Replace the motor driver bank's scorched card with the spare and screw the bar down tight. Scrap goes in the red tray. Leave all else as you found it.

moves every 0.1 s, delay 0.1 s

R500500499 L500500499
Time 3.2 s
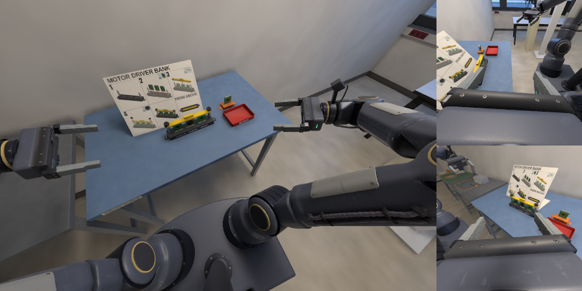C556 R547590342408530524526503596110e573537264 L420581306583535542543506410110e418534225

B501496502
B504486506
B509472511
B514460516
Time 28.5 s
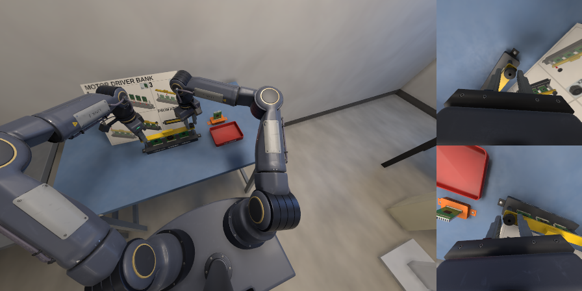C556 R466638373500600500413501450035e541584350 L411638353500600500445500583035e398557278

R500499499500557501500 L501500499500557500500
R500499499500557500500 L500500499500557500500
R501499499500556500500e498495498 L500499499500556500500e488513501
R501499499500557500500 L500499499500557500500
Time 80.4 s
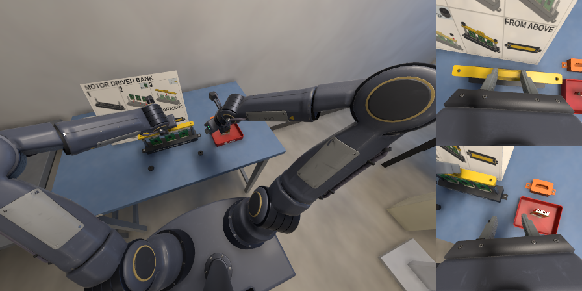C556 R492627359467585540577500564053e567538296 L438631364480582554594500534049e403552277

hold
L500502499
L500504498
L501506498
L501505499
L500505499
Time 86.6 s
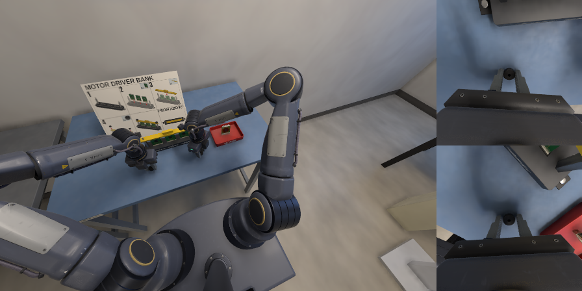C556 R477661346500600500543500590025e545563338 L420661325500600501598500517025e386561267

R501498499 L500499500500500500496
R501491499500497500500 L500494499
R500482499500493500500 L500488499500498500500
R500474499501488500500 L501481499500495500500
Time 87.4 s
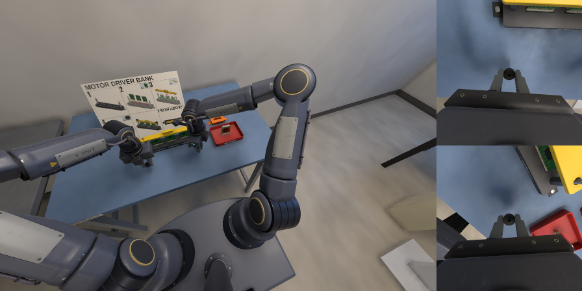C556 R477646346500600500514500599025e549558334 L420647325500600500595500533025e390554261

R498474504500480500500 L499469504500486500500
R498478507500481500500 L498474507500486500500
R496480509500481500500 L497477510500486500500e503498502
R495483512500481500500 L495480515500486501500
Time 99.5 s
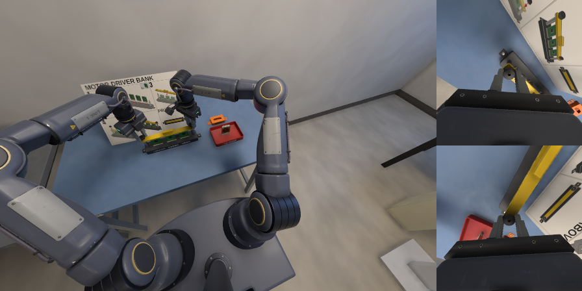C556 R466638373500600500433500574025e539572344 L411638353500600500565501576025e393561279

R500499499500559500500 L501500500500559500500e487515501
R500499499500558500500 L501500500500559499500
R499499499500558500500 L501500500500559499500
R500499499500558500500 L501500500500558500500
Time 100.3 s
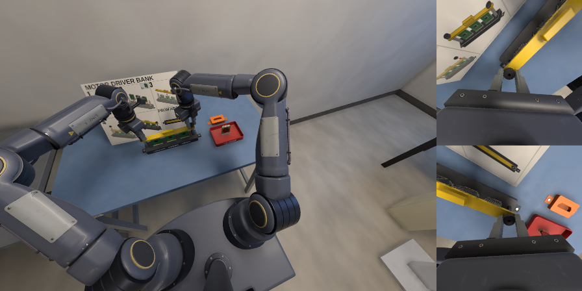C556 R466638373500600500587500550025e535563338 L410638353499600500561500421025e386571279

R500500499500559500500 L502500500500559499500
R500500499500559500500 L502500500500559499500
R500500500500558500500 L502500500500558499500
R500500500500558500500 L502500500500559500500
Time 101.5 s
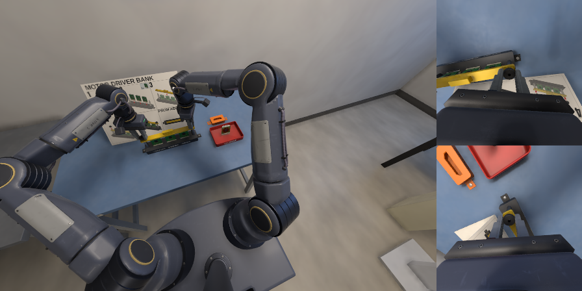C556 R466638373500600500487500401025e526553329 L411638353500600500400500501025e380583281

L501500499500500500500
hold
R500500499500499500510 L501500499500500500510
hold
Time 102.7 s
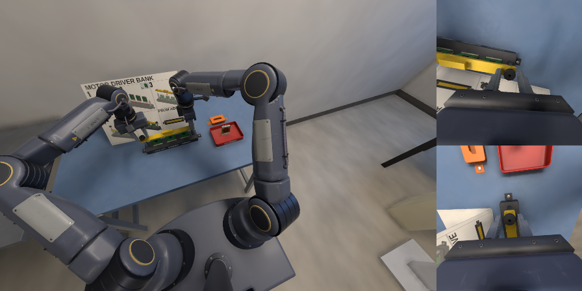C556 R466638373500600500561500420035e529556332 L411638353500600500429500430035e381579280

R501499499500442500500 L500499500501442500500e504492499
R501499499500441500500 L500499500501441500500
R501499499500442501500 L501499499500442500500
R501500499500442500500 L501499499500442500500
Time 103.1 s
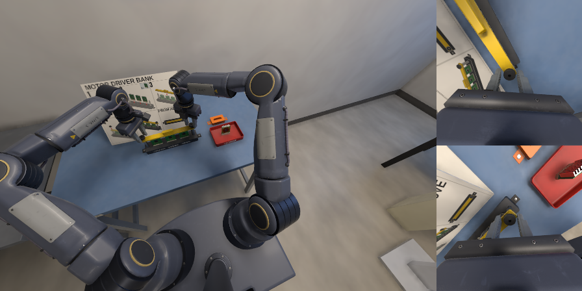C556 R466638373500600500598500482035e533560336 L411638353500600500494500400035e383575280

R501500499500442500500 L501499499500442500500
R500500499500442500500 L501499499501442500500
R501499499500442501500 L501499499501442500500
R501499499500441501500 L501499499500441500500
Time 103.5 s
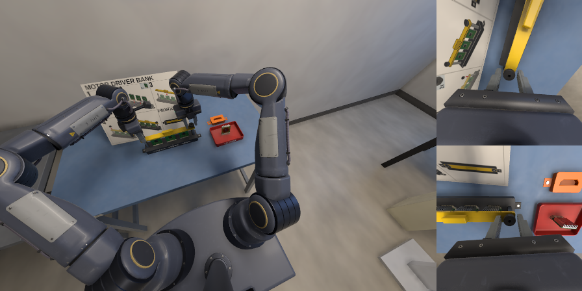C556 R466638373500600500573500568035e535564339 L411638353500600500577500436035e386570279

R501499500500443500500 L501499499500442499500e506493501
R500500500500442500500 L500499499500442500500
R500499499500441500500 L500499499500441500500
R501500498500441500500 L501499500501441500500
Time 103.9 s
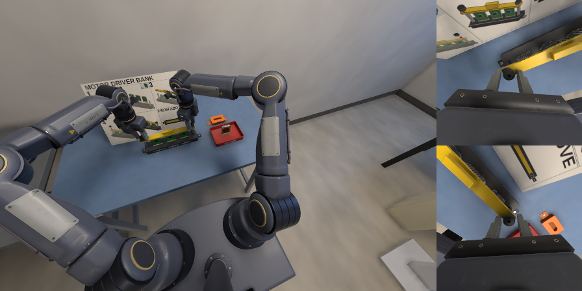C556 R466638373500600500499500600035e537568342 L411638353500600500599500514035e389566279

R501500499500441500500 L501499499500442500500
R500499499500441500500 L500499499500441500500
R500499499500442500500 L500499499500441500500
R501499499500441500500 L501499499500441500500
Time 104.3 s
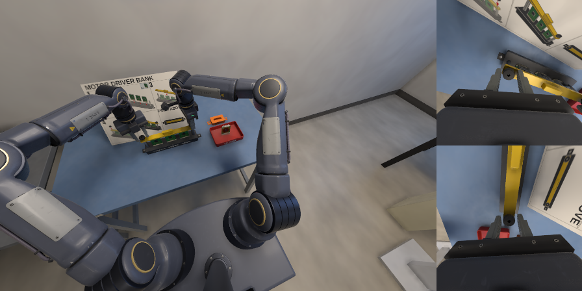C556 R466638373500600500425500566035e539573345 L411638353500600500556500583035e393561278

R501500499500441500500 L501499499500441500500
R501500499500442500500 L501500499500442500500
R500499499500440500500 L500499499500441500500
R501499499500440500500 L500499499500441500500
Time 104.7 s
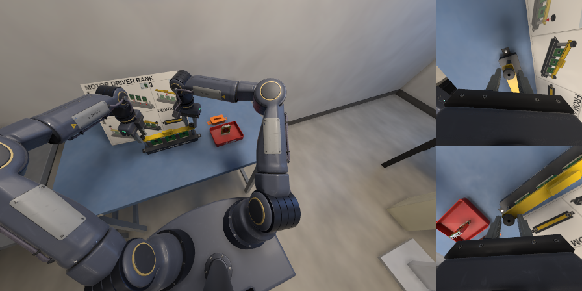C556 R466638373500600500401500489035e540577347 L411638353500600500477500597035e398557279

R500499499500443500500 L500499499500443500500
R500500499500460500500 L501499499500459500500
R500500499500483500500 L501499499500483500500
hold
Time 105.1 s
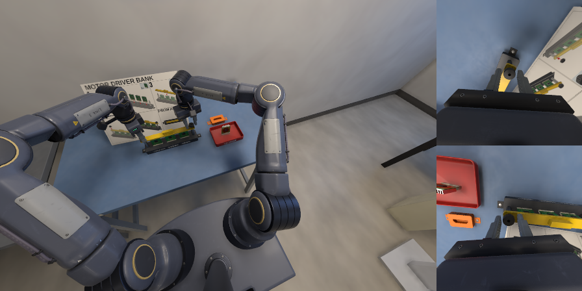C556 R466638373500600500416500445035e540580348 L411638353500600500435500576035e401555279

hold
R501499499500501500486 L500499499500500500486
hold
hold
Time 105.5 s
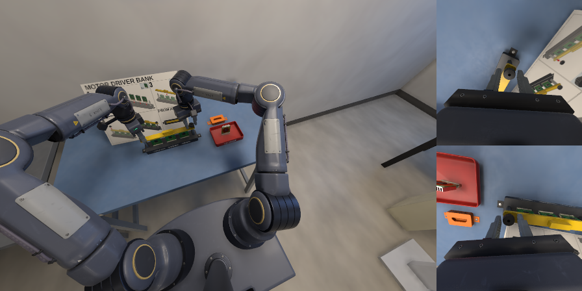C556 R466638373500600500416500446035e541580348 L411638353500600500435500576035e401555279

hold
hold
hold
R500499499500501500500 L501500499500502500500
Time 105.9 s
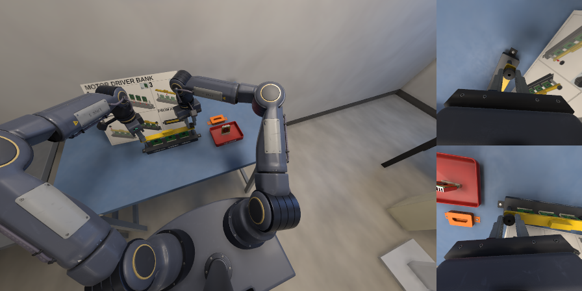C556 R466638373500600500416500446025e541580348 L411638353500600500435500576025e401555279

R500499499500518500500 L501500499500519500500e493506501
R500499499500541500500 L501500499500541500500
R500499499500555500500 L501500499500555500500
R500499499500558500500 L501500499500558500500
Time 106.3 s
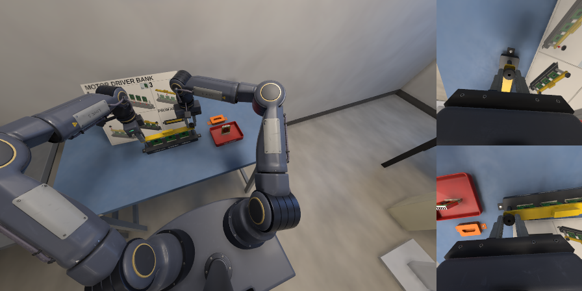C556 R466638373500600500400500502025e540577347 L411638353500600500489500599025e398557279

R500499499500559500500e497494497 L501500499501559500500
R500499499500558500500 L501500500501558500500
R500499499500558500500 L501500500500558500500
R500499499500557500500 L501500500500558500500
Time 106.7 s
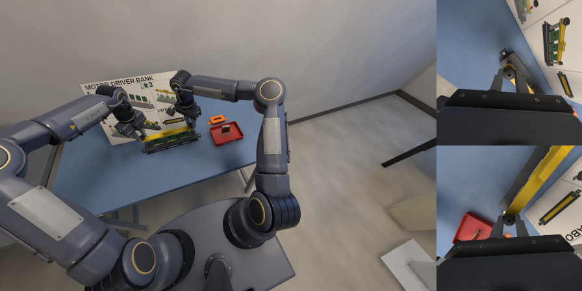C556 R466638373500600500433500574025e539574345 L411638353500600500565500576025e394561279

R500499499500558500500 L501500500501559500500
R500499499500559500500 L501500500501559500500
R500499499500559500500 L501500500500559500500
R500499499500559500500 L501500500500559500500
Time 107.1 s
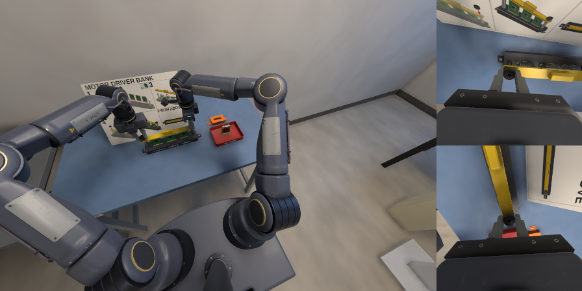C556 R466638373500600500500500600025e538569343 L411638353500600500599500512025e390565279

R500499499500559500500 L501500500500558500500
R500499499500559500500 L502500500500559500500
R500500499500558500500 L502500500500558500500
R500500499500558500500 L502500500500558500500e491515503
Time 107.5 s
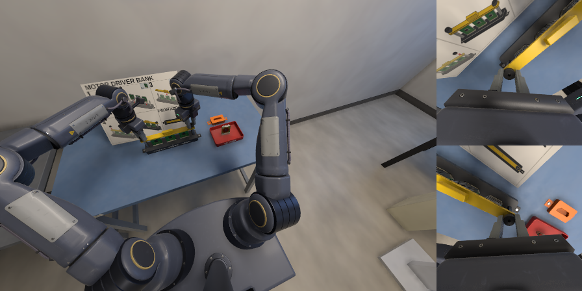C556 R466638373500600500581500559025e536565340 L411638353499600500569500428025e387569279

R500500499500558500500 L502500500500559499500
R500500499500559500500 L502500500500559499500
R500500499500558500500 L502500500500558500500
R500500499500559500500 L502500500500559500500
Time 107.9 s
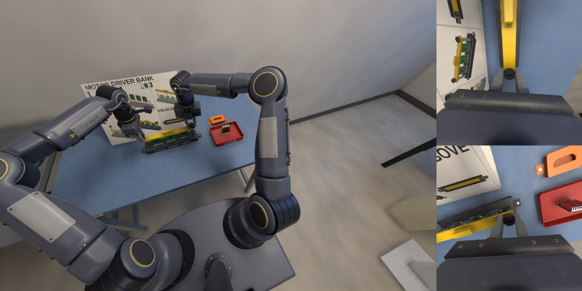C556 R466639373500600500598500480025e533560336 L411638353499600500493500400025e383575280

R500500499500558499500 L502500499500559500500
R500500499500559500500 L502500499500559500500
R500500499500558500500 L502500499500558500500
R500500499500559500500 L502500499500559500500
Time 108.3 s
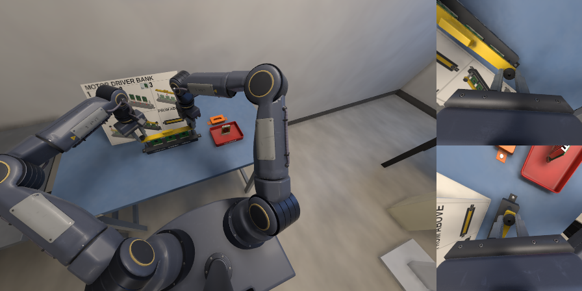C556 R466639373500600500550500413025e530557333 L411638353500600501421500439025e381579280

R500500499500559500500 L502500499499559500500e496515505
R500500499500556500500 L502500499499557500500
R500500499500540500500 L502500499500540500500
R500499499500519500500 L502500499500519500500
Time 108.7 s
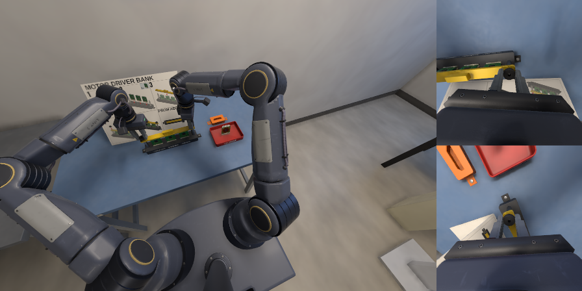C556 R466639373500600500489500401025e527554330 L411638353500600500400500498025e380583281

hold
hold
R500499499500499500510 L501500499500499500510
hold
hold
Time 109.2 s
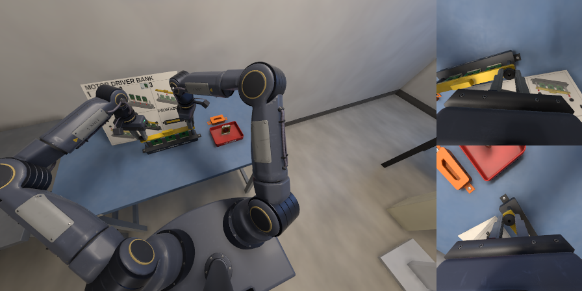C556 R466639373500600500485500401030e526554329 L411638353500600500400500501025e380583281

L501500499500500500500
hold
R501500500
R501500500500498500500 L501499499500498500500
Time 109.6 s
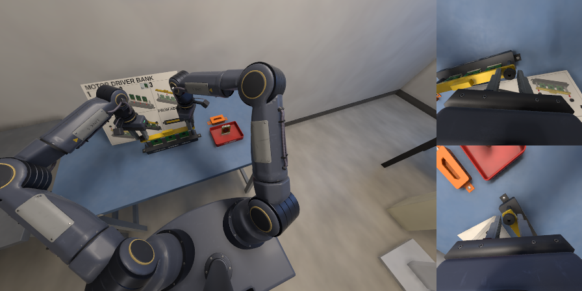C556 R466639373500600500486500401035e526554330 L411639353500600500400500502035e380583281

R501500499500481500500 L501499499500481500500
R501499499500459500500 L501499499500459500500
R501500499500446500500 L501499499500446500500
R501499499500442501500 L501499500500442500500
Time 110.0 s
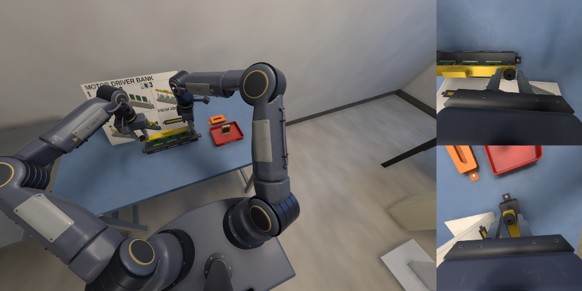C556 R466639373501600500533500406035e528556332 L411639353500600500411500455035e381581281

R501499499500442501500 L500499500500442500500e504493500
R501499499500442500500 L501499499501442500500
R501500499500442500500 L500499499501442500500
R500500499500441500500 L501499499500440500500
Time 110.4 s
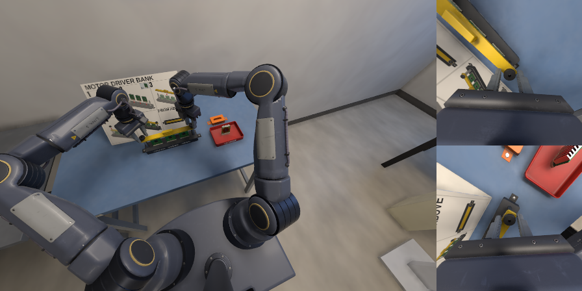C556 R466639373500600500596500471035e532560335 L411639353500600500483500401035e383576280

R501500500500442500500 L501499499500442500500
R501499500500441500500 L501499499500441500500
R501499499500442501500 L501499499501442500500
R500499499500442501500 L501499499501442500500
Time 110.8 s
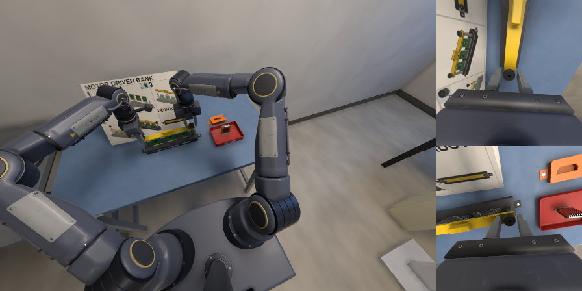C556 R466638373500600500591500542035e535564339 L411639353500600500553500415035e385571279

R501500499500442500500 L501499499500442500500
R501500499500441500500 L500499499500441499500e506493501
R501500499500442500500 L500499500500442500500
R500499499500441501500 L500499499500441500500
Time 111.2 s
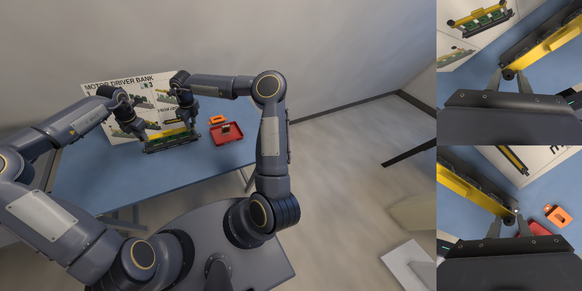C556 R466639373501600500530500596035e537568342 L411639353500600500599500483035e388567279

R500499499500441501500 L501499499501442500500
R501499499500441500500 L501500499500441500500
R501500499500441500500 L501499499500440500500
R501500499500442500500 L501499499500442500500
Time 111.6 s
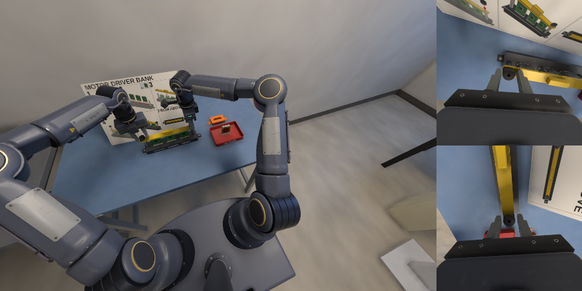C556 R466639373500600500441500581035e539572344 L411639353500600500572500569035e392563279

R500499499500440500500 L500499499500441500500
R500499499500441500500 L500499499500441500500
R500499499500442500500 L500499499500441500500
R501500499500442500500 L501499499500442500500
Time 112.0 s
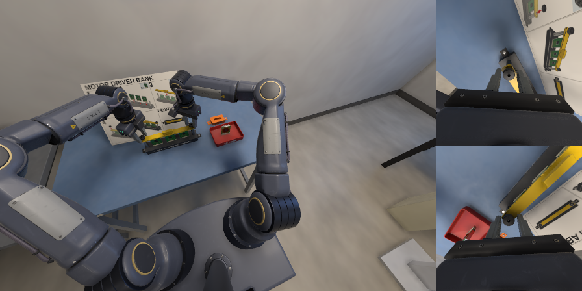C556 R466638373500600500402500520035e540577347 L411639353500600500507500600035e396558279

R501500499500441500500 L501499499500442500500
R501499499500444500500 L501499499500444500500e508495503
R500499499500461500500 L500499499500461500500
R500500499500481500500 L500499499500481500500
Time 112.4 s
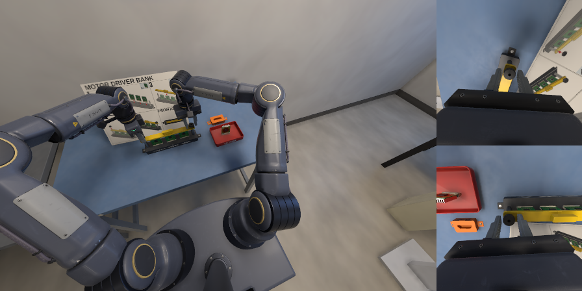C556 R466639373500600500415500447035e540580348 L411639353500600500436500577035e400556279

hold
R501499499
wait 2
R501499499500501500486 L500499499500500500486
hold
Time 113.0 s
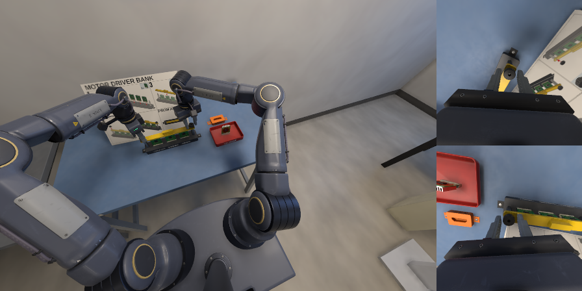C556 R466639373500600500416500446035e540580348 L411639353500600500435500576035e400556279

hold
hold
hold
R500500499 L501500499
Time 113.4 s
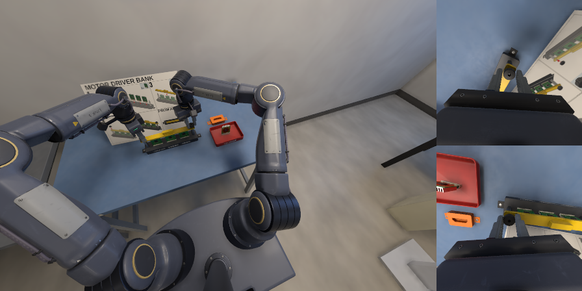C556 R466639373501600500416500446025e541580348 L411639353500600500435500576025e400556279

R500500499500508500500 L501500499500509500500
R500500499500529500500 L501500499500530500500
R500500499500549500500 L501500499500549500500
R500500499500557500500 L501500499500557500500
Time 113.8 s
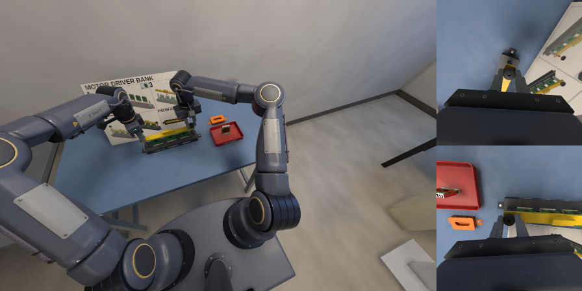C556 R466639373500600500404500471025e540578348 L411639353500600500458500591025e398557279

R500500499501558500500 L501500499500558500500
R500500499501559500500 L501500499500560500500
R500500499500559500500 L501500500500559500500
R500500499500559500500 L501500500500559500500
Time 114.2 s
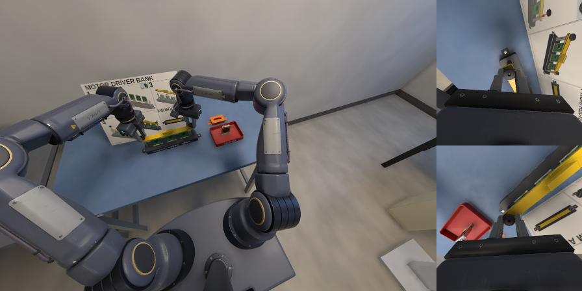C556 R466639373500600500413500550025e539574345 L411639353500600500539500592025e394561279

R500500499500559500500 L501500500500559500500
R500500499500558500500e496493496 L501500500500558500500
R500500499500560500500 L501500500500560500500
R500500499500558500500 L501500500500558500500
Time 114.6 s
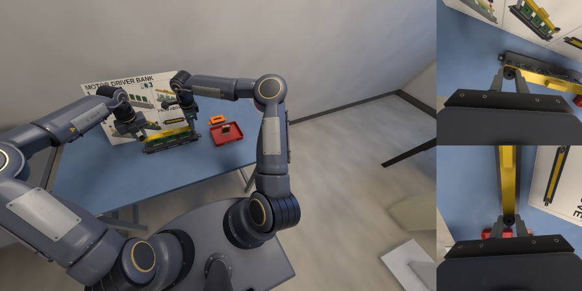C556 R466639373500600500480500598025e538570343 L411639353499600500594501533025e390565279

R500500499500558500500 L501500500500559500500
R500500499500559500500 L501500500500559499500
R500500499500559500500 L502500500500559499500e490516502
R500500499500559500500 L502500500500559500500
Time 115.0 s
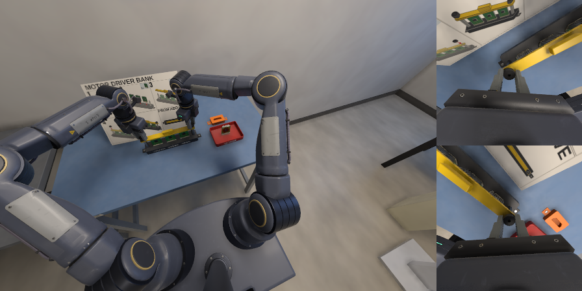C556 R466639373500600500567500574025e536565340 L410639353500600500582500443025e386570279

R500500499500558500500 L502500500500558500500
R500500499500559500500 L502500500500559499500
R500500499500559500500 L502500500500559499500
R500500499500560500500 L502500500500560499500
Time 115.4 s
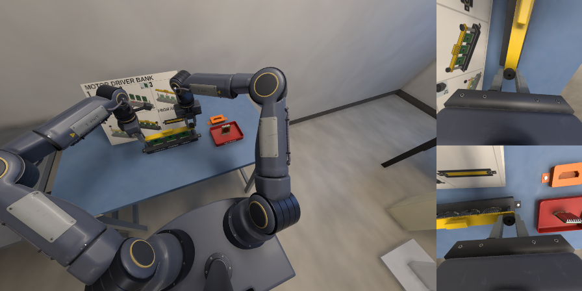C556 R466639373500600500600500500025e534561337 L410638353500600500513500401025e384574280

R500500499500558500500 L502500500500559500500
R500500499500558500500 L502500499500559500500
R500500499500559499500 L502500499500559500500
R500500499500559499500 L502500499500559500500
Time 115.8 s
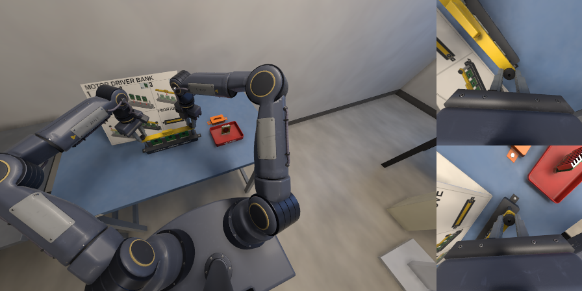C556 R466639373500600500575500434025e531557333 L411638353499600500444500417025e382578280

R500500499500559500500 L502500499500559500500e495515505
R500500499500559500500 L502500499500559500500
R500500499500551500500 L502500499499551500500
R500500499500529500500 L502500499499529500500
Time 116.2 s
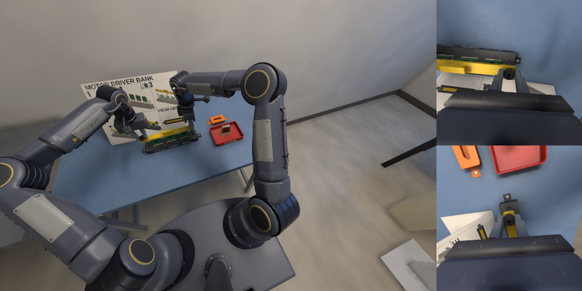C556 R466639373500600500502500400025e527554330 L411639353500600501401500485025e380583281

L502500499500510500500
hold
hold
R500500499500500500510 L501500499500500500510
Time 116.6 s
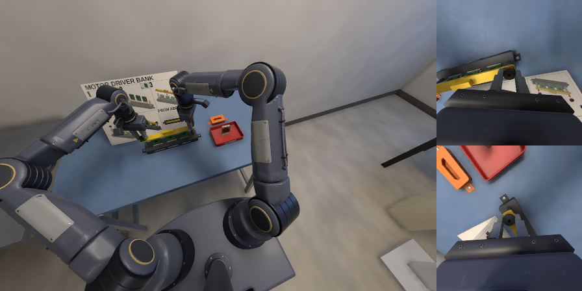C556 R466639373500600500486500401025e527554330 L411639353500600500400500502025e380584281

hold
hold
hold
hold
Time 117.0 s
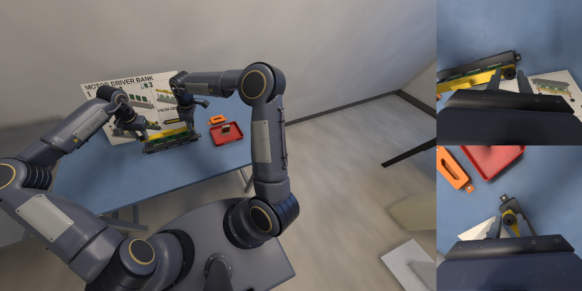C556 R466639373500600500485500401035e526554330 L411639353500600500400500502035e380584281

hold
R501499500500491500500 L501499499500491500500
R501499500500470500500 L501499499500470500500
R501500499500452500500 L501499499500452500500
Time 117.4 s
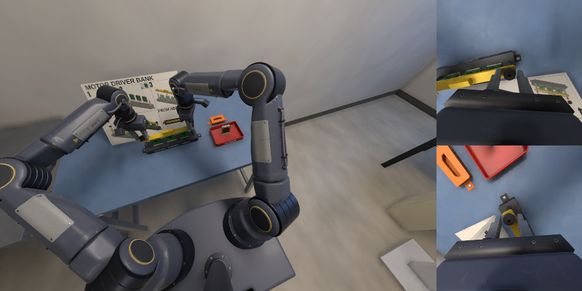C556 R466639373500600500503500400035e527555331 L411639353500600500401500484035e380583281

R501499499500444501500 L501499499500443500500
R501499499500442501500 L501499499500442500500
R501499499500442500500 L501499500500442500500e504493500
R501500499500441500500 L501499500500441500500
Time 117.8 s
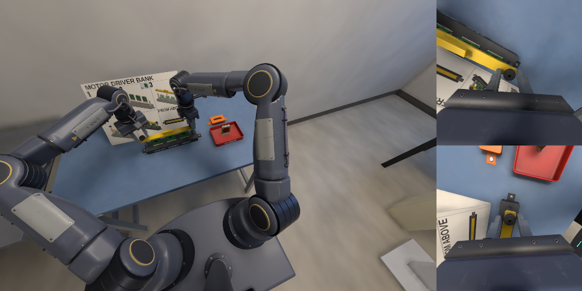C556 R466639373500600500581500441035e531558334 L411639353500600500452500412035e382578280

R500500500500442500500 L500499499500442500500
R501500499500442500500 L500499499501442500500
R501499499500442501500 L501499499501442500500
R501499499500441501500 L501499499500442500500
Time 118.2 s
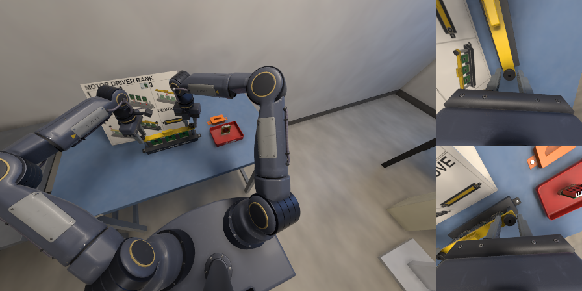C556 R466639373500600500598500520035e534562338 L411639353500600500532500405035e384574280

R501499499500443500500 L501499499500443500500
R500500499501442500500 L500499500501441500500
R501500499500442500500 L500500499501441500500e505493500
R501500499500442500500 L501499499500442500500
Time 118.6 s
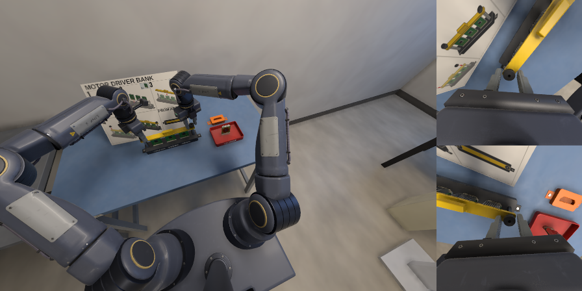C556 R466639373501600500552500586035e536566341 L411639353500600500592500460035e387569279

R500499500500442501500 L501499499500442500500
R500499499500442501500 L501499499500442500500
R501499499500442500500 L501499499501443500500
R501500499500441500500 L500499499500442500500
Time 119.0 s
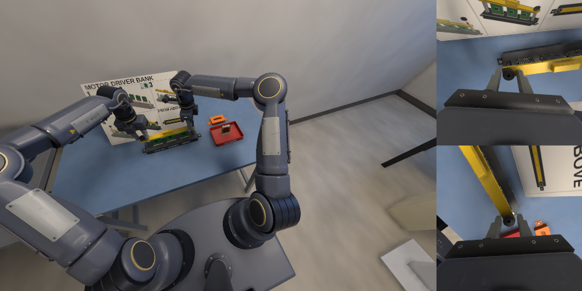C556 R466639373500600500483500598035e538571343 L411639353500600500596500530035e390565279

R501500499500441500500 L500499499500441500500
R501499499500442500500 L501499499500442500500
R500499499500443500500 L501499499501443500500
R500500499500443500500 L500499499500443500500
